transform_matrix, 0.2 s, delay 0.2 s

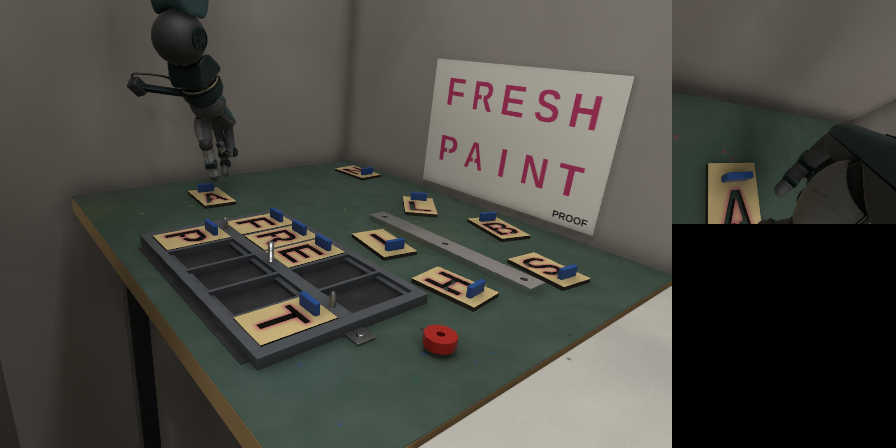R 482 -111 53, -10 -12 -99, 99 -8 -10, 14, tips 15 26 125, 15 68 126, 6 43 74. Base. Camera -320 -415 285, 93 11 -36, 14 -99 5
matrix: 0.070 0.992 -0.105 0.482 0.990 -0.083 -0.118 -0.111 -0.125 -0.095 -0.988 0.053; gripper: 0.014; thumb: 0.015 0.026 0.125; index: 0.015 0.068 0.126; middle: 0.006 0.043 0.074
base: 0.000 0.000 0.000

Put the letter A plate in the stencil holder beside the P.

matrix: -0.168 0.985 0.047 0.501 0.948 0.175 -0.265 -0.076 -0.269 0.000 -0.963 0.048; thumb: 0.015 0.027 0.125; index: 0.015 0.067 0.126
